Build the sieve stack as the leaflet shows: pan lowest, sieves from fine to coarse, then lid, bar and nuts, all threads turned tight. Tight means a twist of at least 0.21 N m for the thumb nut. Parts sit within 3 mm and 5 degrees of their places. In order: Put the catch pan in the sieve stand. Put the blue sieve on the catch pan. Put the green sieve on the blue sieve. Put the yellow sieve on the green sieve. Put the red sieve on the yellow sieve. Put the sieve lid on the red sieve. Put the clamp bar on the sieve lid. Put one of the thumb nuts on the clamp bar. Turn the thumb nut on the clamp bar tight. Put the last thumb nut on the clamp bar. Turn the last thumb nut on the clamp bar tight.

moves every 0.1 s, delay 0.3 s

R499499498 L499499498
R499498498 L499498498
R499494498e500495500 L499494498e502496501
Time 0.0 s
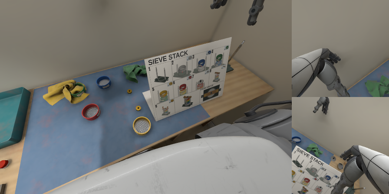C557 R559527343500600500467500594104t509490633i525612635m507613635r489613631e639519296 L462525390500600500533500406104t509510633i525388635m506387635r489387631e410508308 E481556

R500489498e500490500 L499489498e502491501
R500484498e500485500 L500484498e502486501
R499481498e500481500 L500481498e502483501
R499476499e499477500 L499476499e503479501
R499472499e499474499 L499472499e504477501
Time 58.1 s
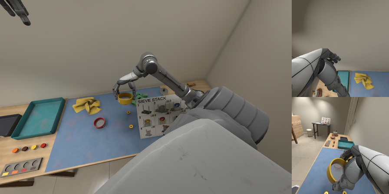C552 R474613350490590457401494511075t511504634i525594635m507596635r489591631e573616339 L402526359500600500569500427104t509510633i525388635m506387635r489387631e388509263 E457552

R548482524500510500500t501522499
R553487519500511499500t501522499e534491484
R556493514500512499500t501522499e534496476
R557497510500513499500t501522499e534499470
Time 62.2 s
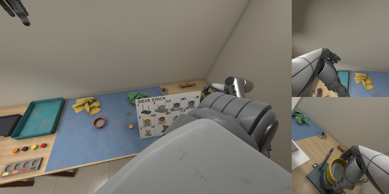C552 R621662383493600497459500591075t511504634i525594635m507596635r489591631e608618281 L401526360500600500569500427104t509510633i525388635m506387635r489387631e387509263 E457552

Rt500499500i500501500m500501500
Rr500501500
Ri500501500m500501500r500502500
Rt500500501i500501500m500501500
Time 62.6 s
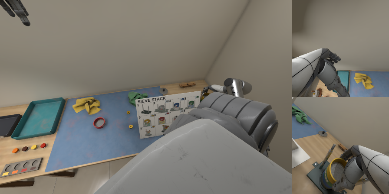C552 R621664383493600497459500591076t511503634i525595635m507596635r489591631e608619281 L401526360500600500569500427104t509510633i525388635m506387635r489387631e387509263 E457552

Rt500498500i500503500m500503500r500504500
Rt499495500i500507500m500505500r500507500
Rr500510500
Rt500499500
hold
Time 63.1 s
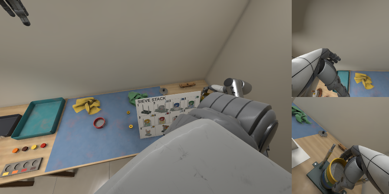C552 R621664383493600497459500591084t510500634i525600635m507601635r489596632e608619281 L401526360500600500569500427104t509510633i525388635m506387635r489387631e387509263 E457552

hold
R500489499
R500479499t500499500i500501500m499502500r500502500
R498471499500499500500
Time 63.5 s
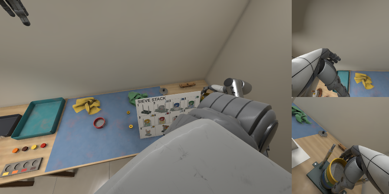C552 R621664383494600497459500591088t510499634i525603635m507603635r489603631e608619281 L401526360500600500569500427104t509510633i525388635m506387635r489387631e387509263 E457552

R493468499500497500500
R482463502500495500500
R470460505500493500500
R459462507500493500500
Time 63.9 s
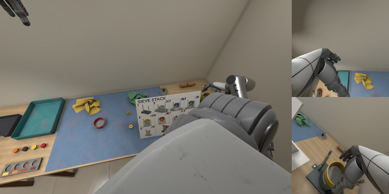C552 R620654384494600497458500591090t510498634i525604635m506604635r489605632e611616281 L401526359500600500569500428104t509510633i525388635m506387635r489387631e387509263 E457552

R453465508500493500500e498500517
R448470508500494501500e495503518
R446474507500495501500e494503519
R445478505e492504519
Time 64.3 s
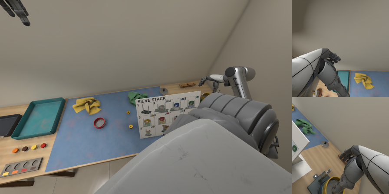C552 R605639386495600497449500586090t510498634i525604635m506604635r489605631e612614285 L401526360500600500569500428104t509510633i525388635m506387635r489387631e387509263 E457552

R444480502500498500500e490506519
R443483500
R442485499
R442488497501500501500
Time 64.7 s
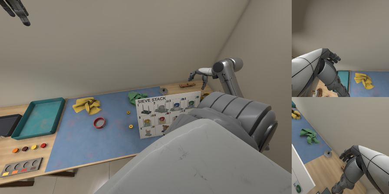C552 R582630389495600496445501584090t510498634i525604635m506604635r489605631e609615292 L402527359500600500569500428104t509510633i525388635m506387635r489387631e387509263 E457552

R441490496501501500500
R441493494501502500500e476514522
R441495493e473514523
R441498492500501500500e471514522
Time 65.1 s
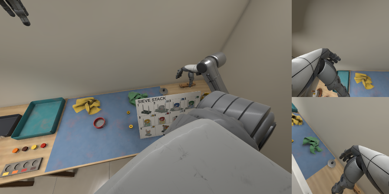C552 R562626389496600497445500584090t510498634i525604635m506604635r489605631e605618297 L402527359500600500569500428104t509510633i525388635m507387635r489387631e387509263 E457552

R441499491500501500500
R440500491
R441501490501499500500
R442502490
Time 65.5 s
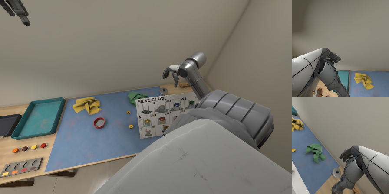C552 R535625386497600498448500585090t510498634i525604635m506604635r489605631e592624308 L402526359500600500569500428104t509510633i525388635m506387635r489387631e388509263 E457552

R442504489500498500500
R441506489500498500500
R442507488501498500500
R443508487501498500500
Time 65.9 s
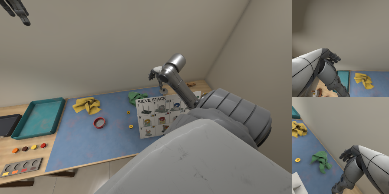C552 R511626382497600498447500585090t510498634i525604635m506604635r489605631e579628317 L402526359500600500569500428104t509510633i525388635m506387635r489387631e388509263 E457552

R444510486
R444511485500499500500
R444512485500499500500
R444514484
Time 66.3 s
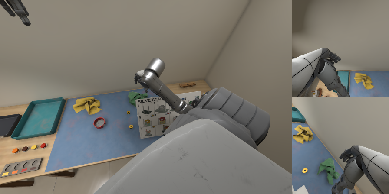C552 R490629378498600499445500583090t510498634i525604635m506604635r489605631e567631321 L402526359500600500569500428104t509510633i525388635m506387635r489387631e388509263 E457552

R445516482501499500500
R447516480
R447517479
R448519478
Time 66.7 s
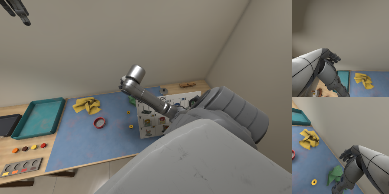C552 R467635373499600498444501583090t510498634i525604635m506604635r489605631e550634322 L402526359500600500569500428104t509510633i525388635m506387635r489387631e388509263 E457552

R449521477501499500500
R451522475501498500500
R453523472500497500500e474498496
R456526469500497501500e482496504
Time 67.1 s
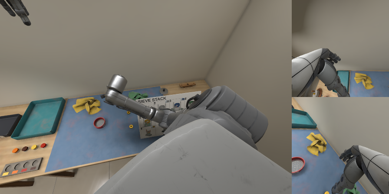C552 R443644364500600499444500583090t510498634i525604635m506604635r489605631e531636318 L402526359500600500569500428104t509510633i525388635m506387635r489387631e388509263 E457552

R460528468501496501500e486493510
R465534468500496501500e487495505
R470537470500495501500e489494505
R477542474500495501500e492498501
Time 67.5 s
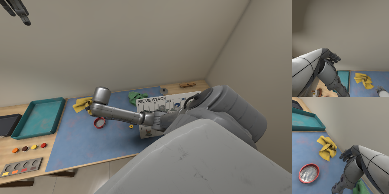C552 R425655352500600500440500580090t510498634i525604635m506604635r489605631e522634318 L402526359500600500569500428104t509510633i525388635m506387635r489387631e389509263 E457552

R485543481500496501500e496498503
R493537489499497501500e500497507
R498525496e501496508
R501513499
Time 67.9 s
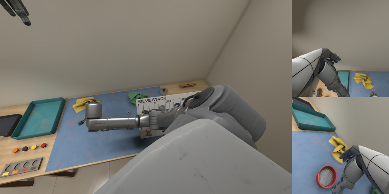C552 R414672341501600501435500576090t510498634i525604635m506604635r489605631e518633319 L402526359500600500569500428104t509510633i525388635m506387635r489387631e389509263 E457552

hold
hold
hold
hold
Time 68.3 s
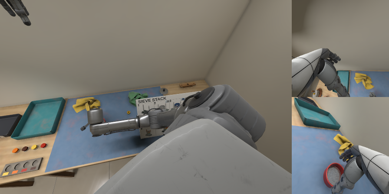C552 R413679340500600500434500575090t510498634i525604635m506604635r489605631e519633320 L402526359500600500569500427104t509510633i525388635m506387635r489387631e388509263 E457552

hold
hold
R501499500
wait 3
R503504498
R504510498
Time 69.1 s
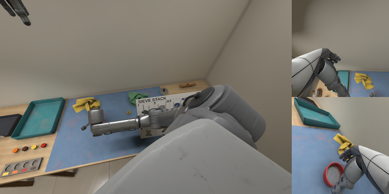C552 R414679341500600500434500575090t510498634i525604635m506604635r489605631e519633320 L402526359500600500569500427104t509510633i525388635m506387635r489387631e388509263 E457552

R504515498
R502516498i499497500m500498500r500499500
R501514498t501503500i499494500m500495500r500496500
R500510499i500494500r500496500
Rt501503500i500494500m500495500r500495500
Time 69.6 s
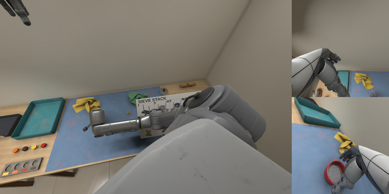C552 R415683340500600500434500575090t510498634i525604635m506604635r489605631e520634319 L402526359500600500569500427104t509510633i525388635m506387635r489387631e388509263 E457552

Rt501503500i500494500m500495500r500495500
R501499499t501503500i500494500m500495500r500495500
Rt500499500i500499500m500495500r500495500
Rt500501500i500499500m501500500r500495500
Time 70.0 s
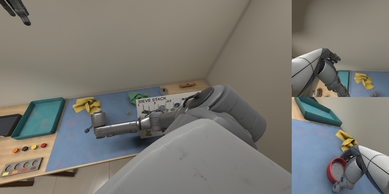C552 R415687340500600500434500575080t511501634i525597635m506598635r489600631e520634318 L402526359500600500569500428104t509510633i525388635m506387635r489387631e389509263 E457552

Rt500510501i500495501m500499500r500494500
Rt501519500i499490500m500497499
Rt501524500i499487500m500494500
Rt501522499i499486499m500493499
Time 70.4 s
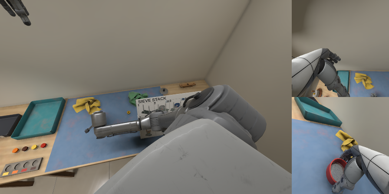C552 R415687340500600500434500575078t510500634i525595635m506595635r489594631e520634318 L402526359500600500569500427104t509510633i525388635m506387635r489387631e388509263 E457552

Rt501522499m500492499
Rt501522499
Rt501522499
R500498499t501522500
R501493499t501522500
R503486500500502500500t501522500
R510479503500505500500t501522499
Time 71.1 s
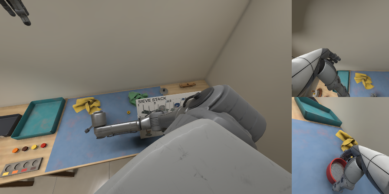C552 R415687340500600500434500575075t511504634i525594635m506595635r489590631e520634318 L402526359500600500569500427104t509510633i525388635m506387635r489387631e389509263 E457552

R520475507500508500500t501522499
R532471514499508501500t501522499e522500509
R541470518499507501500t501522500m500493500e531499513
R546469522499506501500t501522500e536498513
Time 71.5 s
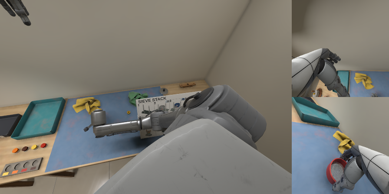C552 R417681341500600500438500578075t511503634i525594635m506595635r489590631e522634318 L402526359500600500569500427104t509510633i525388635m506387635r489387631e389509263 E457552

R547471523499505501500t501522499e537496512
R547471524t501522499e538493514
R546472524500502500500t501522499e538491515
R546472525500501500500t501522499e539488516
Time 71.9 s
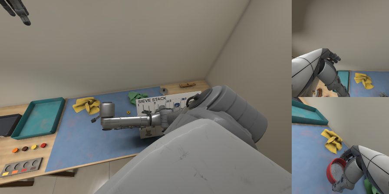C552 R433669349497600499445499584075t511503634i525594635m506595635r489590631e534635321 L402526359500600500569500427104t509510633i525388635m506387635r489387631e388509263 E457552

R545472526500500501500t501522499e539485516
R545472528500499500500t501522499m500493499e540482517
R544473528499498500500t501522499e540479517
R544473528499497500500t501522499
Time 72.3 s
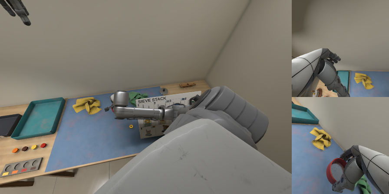C552 R452658359496600498447499585075t511504634i525594635m506595636r489590631e551631327 L402526359500600500569500427104t509510633i525388635m506387635r489387631e388509263 E457552

R545474527500496500500t501522499
R546476526500496500500t501522499
R548477525500496500500t501522499
R550480523t501522500
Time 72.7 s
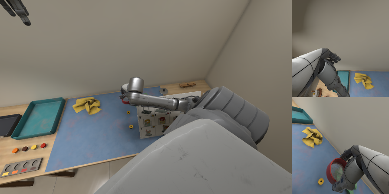C552 R472647372495600497444499583075t511503634i525594635m506595635r489590631e573620334 L402526359500600500569500427104t509510633i525388635m506387635r489387631e388509263 E457552

R551483521501498499500t501522500
R553486518t501522499
R554488516500499500500t501522499
R556491515t501522499
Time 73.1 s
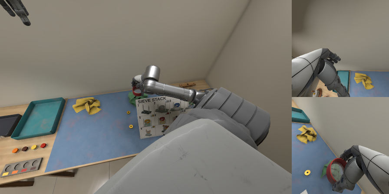C552 R492639383495600497440499580075t511503634i525594635m506595635r489590631e592608334 L402526359500600500569500427104t509510633i525388635m506387635r489387631e388509263 E457552

R556492513t501522499
R557494511t501522500
R557495510501501499500t501522500
R557496509t501522499
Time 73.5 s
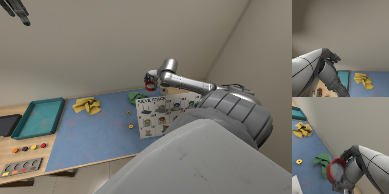C552 R515635389494600497439499579075t511503634i525594635m506595635r489590631e610594327 L402526359500600500569500427104t509510633i525388635m506387635r489387631e388509263 E457552

R557496507500501499500t501522499
R557497506t501522499
R558498505500502500500t501522499
R558499505t501522500
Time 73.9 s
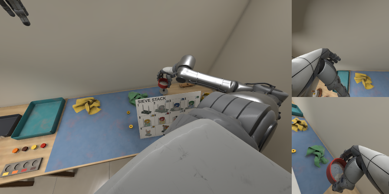C552 R538634394495600497440499580075t511503634i525594635m506595635r489590631e623583316 L402526359500600500569500427104t509510633i525388635m506387635r489387631e387509263 E457552

R558499504500501499500t501522500
R558499502t501522499
R558499501t501522499
R558500500t501522499
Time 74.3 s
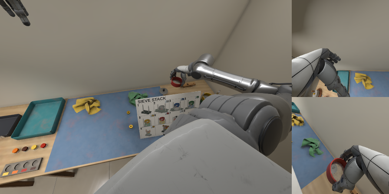C552 R559633396494600497441499581075t511503634i525594635m506595635r489590631e629576308 L402526359500600500569500427104t509510633i525388635m506387635r489387631e387509263 E457552

R558501499t501522499e504503483
R558503497500499499500t501522500e502511483
R557505494500498499500t501522500
R556507491500497499500t501522500
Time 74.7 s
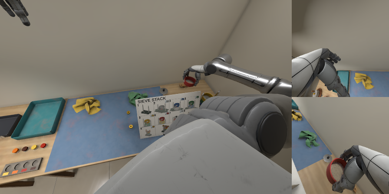C552 R586634397495600497441499581075t511503634i525594635m506595635r489590631e634568297 L401526359500600500569500427104t509510633i525388635m506387635r489387631e387509263 E457552

R554510487501496498500t501522499
R545515483501494498500t501522499
R536520478501492497500t501522499
R524526476501490497500t501522499
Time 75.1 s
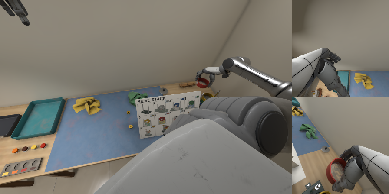C552 R609637394496600498438499578075t511503634i525594635m506595635r489590631e635571291 L401526359500600500569500427104t509510633i525388635m506387635r489387631e387509263 E457552

R514530476501489497500t502522499
R505527483501490498500t502522500
R501520490501493499500t502522500
R500510496t502522500
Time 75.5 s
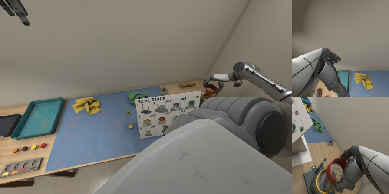C552 R620648386499600500428500569075t511503634i525594635m506595635r489590631e634577286 L401526359500600500569500428104t509510633i525388635m506387635r489387631e387509263 E457552

Rt502522499
Rt502522499
Rt502522499
Rt502522500
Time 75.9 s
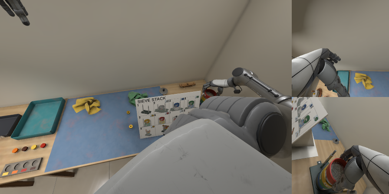C552 R621654384500600500424500565075t511503634i525594635m506595635r489590631e633580285 L401526359500600500569500427104t509510633i525388635m506387635r489387631e387509263 E457552

Rt502522500
R499498498t502522500
Rt502522499
Rt502522499
Rt502522499
Rt502522500
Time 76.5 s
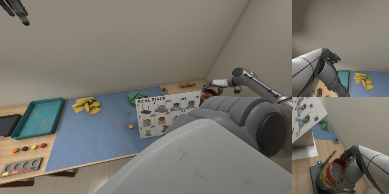C552 R620653384500600500424500565075t511503634i525594635m506595635r489590631e633580285 L401526359500600500569500428104t509510633i525388635m506387635r489387631e387509263 E457552

Rt502522500
R500500498t502522500
R501504498t502522499
R501507498t502522499
R501508499t502522499
R500506499t501511501i499493500m500497500
